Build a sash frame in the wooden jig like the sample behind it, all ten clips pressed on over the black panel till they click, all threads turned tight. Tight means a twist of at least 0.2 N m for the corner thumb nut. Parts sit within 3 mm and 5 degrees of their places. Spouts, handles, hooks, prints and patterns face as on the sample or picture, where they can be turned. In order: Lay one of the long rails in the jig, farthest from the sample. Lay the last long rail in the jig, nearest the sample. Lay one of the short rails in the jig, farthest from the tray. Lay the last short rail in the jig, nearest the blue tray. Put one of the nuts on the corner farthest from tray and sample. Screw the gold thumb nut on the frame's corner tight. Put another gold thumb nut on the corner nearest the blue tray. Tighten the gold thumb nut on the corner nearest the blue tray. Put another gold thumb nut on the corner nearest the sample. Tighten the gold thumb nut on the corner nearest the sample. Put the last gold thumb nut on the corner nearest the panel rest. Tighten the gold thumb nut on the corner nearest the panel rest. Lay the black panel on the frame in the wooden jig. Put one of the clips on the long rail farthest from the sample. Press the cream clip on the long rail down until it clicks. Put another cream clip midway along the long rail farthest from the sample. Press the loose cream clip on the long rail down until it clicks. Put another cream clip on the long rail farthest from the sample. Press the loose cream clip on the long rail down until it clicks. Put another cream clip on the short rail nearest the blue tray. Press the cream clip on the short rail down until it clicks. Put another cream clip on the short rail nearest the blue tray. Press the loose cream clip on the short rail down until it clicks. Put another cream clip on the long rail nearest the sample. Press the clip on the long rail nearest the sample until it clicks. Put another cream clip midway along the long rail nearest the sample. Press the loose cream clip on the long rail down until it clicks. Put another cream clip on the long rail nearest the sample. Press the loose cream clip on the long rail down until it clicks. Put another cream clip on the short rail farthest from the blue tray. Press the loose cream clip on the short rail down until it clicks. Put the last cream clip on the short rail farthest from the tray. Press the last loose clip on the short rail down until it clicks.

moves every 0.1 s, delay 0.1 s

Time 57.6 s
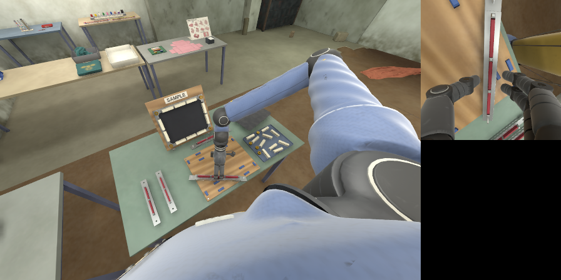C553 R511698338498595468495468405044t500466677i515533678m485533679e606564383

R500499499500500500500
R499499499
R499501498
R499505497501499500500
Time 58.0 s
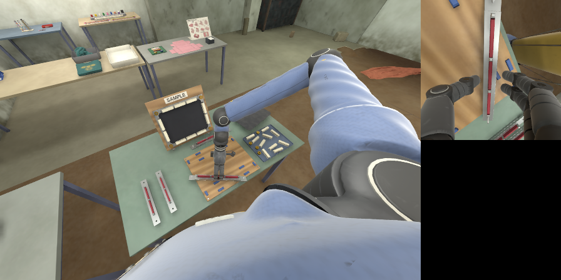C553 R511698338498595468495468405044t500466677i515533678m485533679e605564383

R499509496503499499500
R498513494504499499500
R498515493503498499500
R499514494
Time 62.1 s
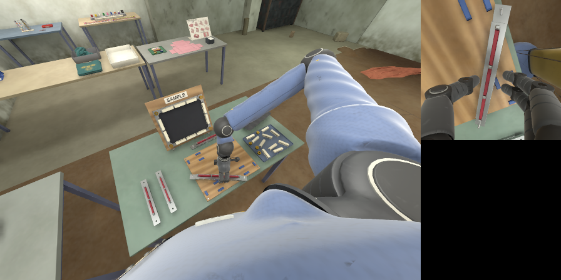C553 R515698335501600494506494400046t500465676i515534678m485534678e600566385

R490502498503507501500
R493507498502506501500e495505500
R496514499501503500500
R498518500
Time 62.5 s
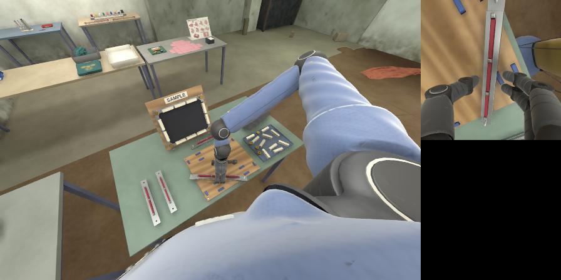C553 R512701335500600497497497400046t500465676i515534678m485534678e595568387

R500518501
R500511504500502500500
R500504508500504500500
R500500510501506500500
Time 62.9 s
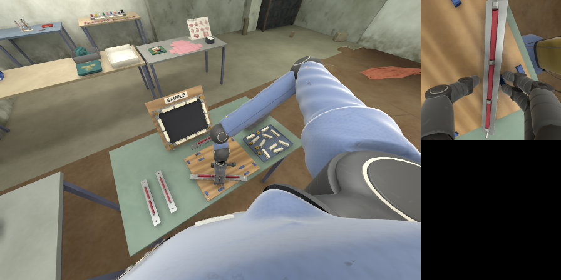C553 R512708336500600497495497400046t500465676i515534678m485534678e596572386

R500499511501507500500
R499500510500507500500
R499501509500507500500m500498500
R500501505500506500500i500499500
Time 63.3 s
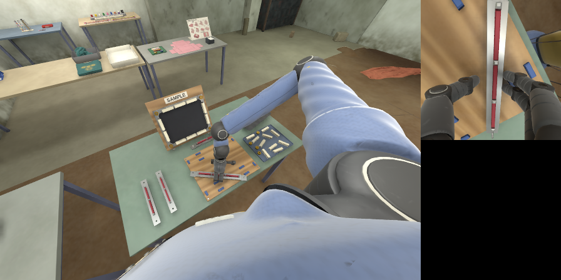C553 R512708341500600497485497401047t500465676i515534678m485535678e598571385

R500500500
Rm500498500
Rm500498500
hold
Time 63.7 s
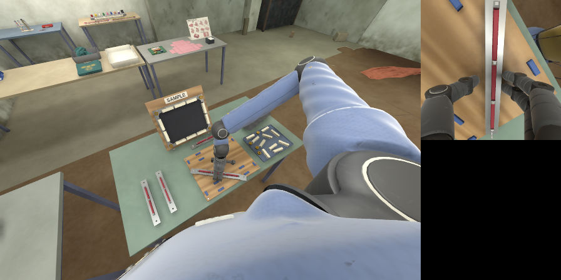C553 R512708342500600497481497402046t500465676i515533678m485533678e599571385

hold
R499501497501498500500
R499503496501496500500m500501500
R499503497m500501500
R500502499
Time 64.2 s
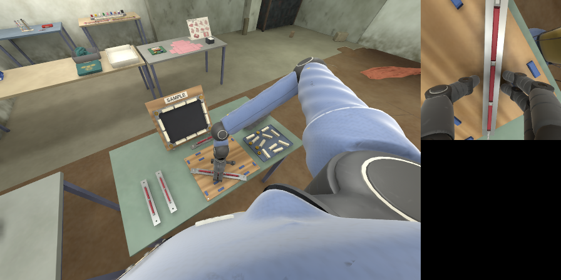C553 R512710341500600498485498401046t500465676i515533678m485533678e598573385

R500500499500499500500
hold
hold
Rt500503501i500496500m500495500
Rt500504500i500495500
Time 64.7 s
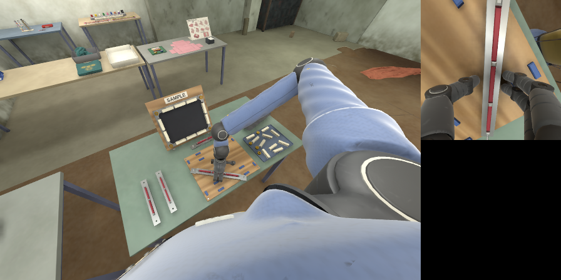C553 R512710341500600498485498401046t500465676i515533678m485533678e598573385

Rt500505500i500495500m500495500
Rt500505500i500495500m500499500
Rt500505500i500501500
Rt500505500
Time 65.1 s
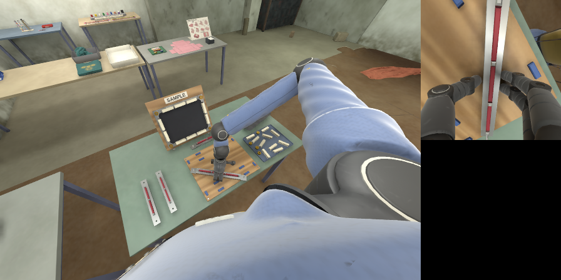C553 R512710341500600498485498401037t500470677i515529678m485529678e598573385

Rt500505500
Rt500505500
R499500498t500506498i500494499m500494499
Rt500513495i500488497m500488497
Rt500518492i500484495m500484495
Rt500518493i500486496
Rt500519493i500486496m500485495
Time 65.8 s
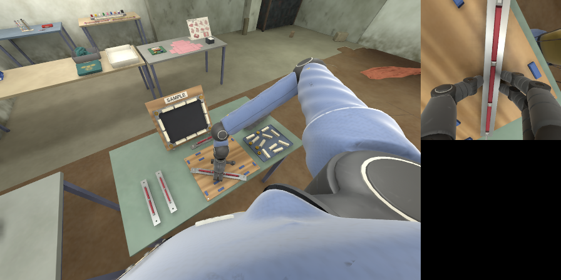C553 R512710341500600498485498401030t500475676i515528678m485527678e598573385

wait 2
R499494498
R500488498e507491500
R505478497500495501500e514483497
R513471495501488500500
R523471493501478500500
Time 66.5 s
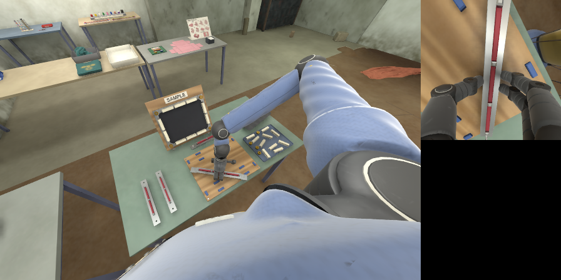C553 R514704340499600498490498400030t500475676i515528678m485527678e602567384

R532479490501471500500
R537495490501467500500e546494479
R535510490501468500500
R526515493501475500500e537513477
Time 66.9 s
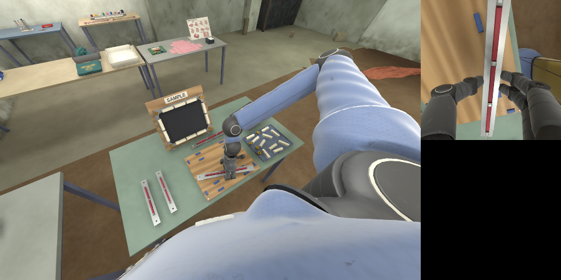C553 R527699337499600499533500406030t500475676i515528678m485527678e618564377

R517513495500484500500e531517478
R508507497500492500500e519511485
Re510504492
hold
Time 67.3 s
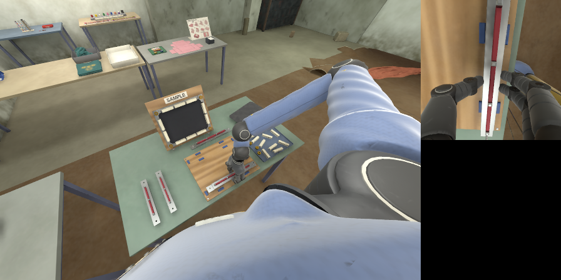C553 R533704336499600499552500414030t500475676i515528678m485527678e625569372

hold
R498501498500500499500
R498505498500499499500
R498508499
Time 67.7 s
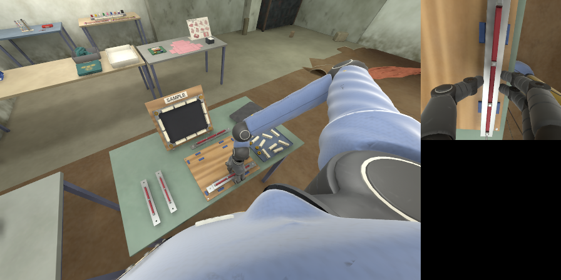C553 R533705336500600499552500415030t500475676i515528678m485527678e623570373

R499509499
R499508498
R499505498500500500500
R499501499
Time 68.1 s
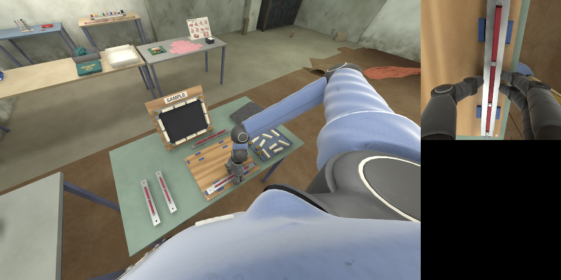C553 R533709335500600499553499415030t500475676i515528678m485527678e622573373

hold
hold
Rt500514496i500489497m500488497
Rt500505499i500496499m500496499
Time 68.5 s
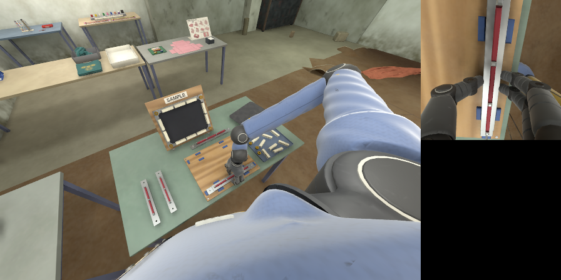C553 R533710336500600499553499415030t500475676i515528678m485527678e623573373

Rt500499500i500501500m500501500
Rt500498499i500502500m500502500
R499497498t500498499i500503500m500503500
R499496498t500497500i500504500m500504500
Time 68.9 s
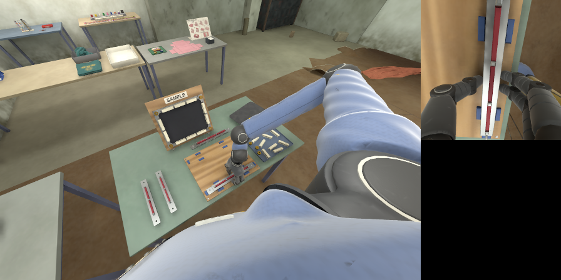C553 R533710336500600499553499415035t500472676i515529678m485529678e623573373

R499493499t500494500
R499488500
R498481502500503500500t500497500
R497476505500508500500t500502501i500497500m500497500
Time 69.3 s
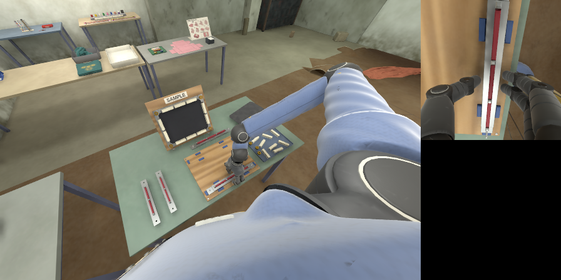C553 R533706336500600499552499415044t500466676i515533678m485532678e624570372

R494478513500517500500t500504500e503483500
R490482522500527499500t500502500
R488487528499533499500t500505499i500496499m500495499
R487490530499536500500t500500501i500499500m500499500
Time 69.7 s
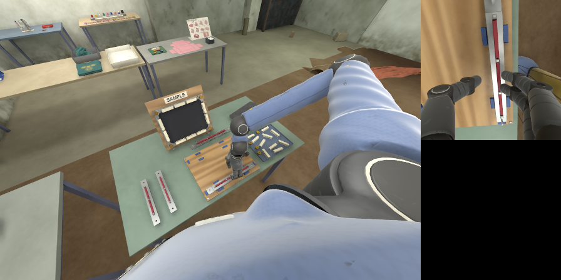C553 R530697343500600499524499403038t500469676i515530678m485530678e623564374

R488493531500537500500m500501500
R488495531500538500500e497494502
R487497531500538500500e495496503
R487498532500538500500t500500499e495497503
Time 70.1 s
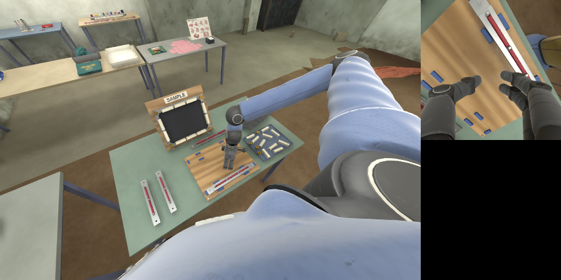C553 R525696357499600499470498405038t500469677i515529678m485529678e621562375

R487499532500538500500
R487498532501538500500
R487499531501538500500
R487499531500538500500e494502504
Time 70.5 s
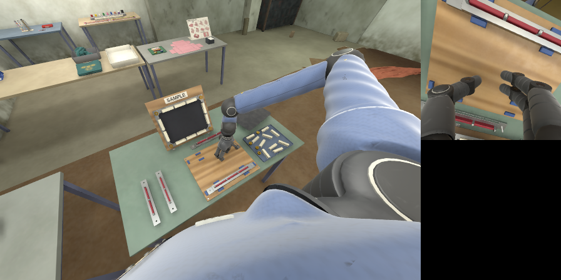C553 R520696371499600499424499435038t500469676i515529678m485530678e617563377

R488499531500538500500e493502504
R488498531501538500500e492503504
R487498531501538500500e491502505
R487498531501538501500e491504504
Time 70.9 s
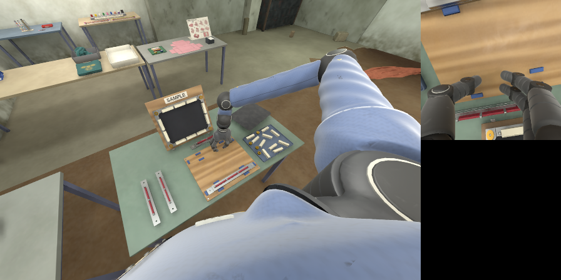C553 R515696385499600500401499487038t500469676i515529678m485530678e613563380

R487499531500538501500e491504504
R488500531500538501500
R487503532501538500500
R488507531501537500500
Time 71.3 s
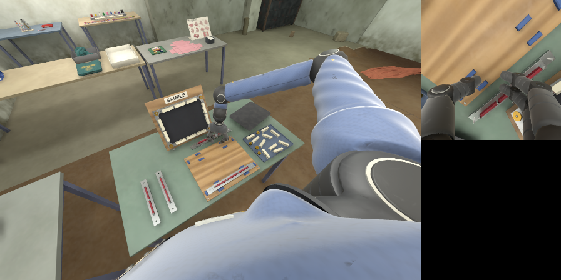C553 R510697399499600500409499542038t500469676i515529678m485530678e607566382

R487509529501536500500e485513505
R489509527501533501500e484511505
R492508520501525500500
R495505512501516500500
